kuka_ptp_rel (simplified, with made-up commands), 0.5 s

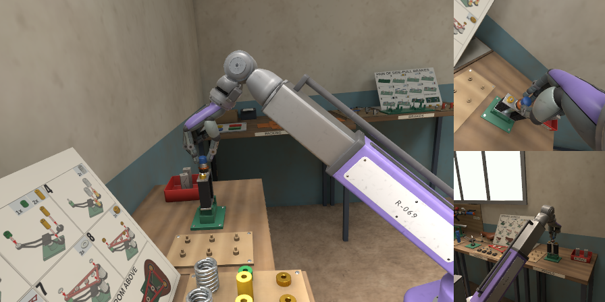R joints 37 131 169 12 -96 -15, 551 -310 989, 0 0 -100, 96 -29 -1, 14, tips 15 32 122, 24 62 123, 6 61 122, -8 28 64, -17 31 56. Torso joints 263. Base. Camera 632 365 1181, -20 -94 -26, -97 23 -9

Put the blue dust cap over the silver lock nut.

GRIP(17.6)
SET_thumb({thumb_x -2.1, thumb_y -13.6, thumb_z 4.5})
SET_index({index_x 1.1, index_y 8.0, index_z 1.8})
SET_middle({middle_x -0.2, middle_y 6.6, middle_z 2.3})
SET_ring({ring_x -0.7, ring_y 0.1, ring_z 1.1})
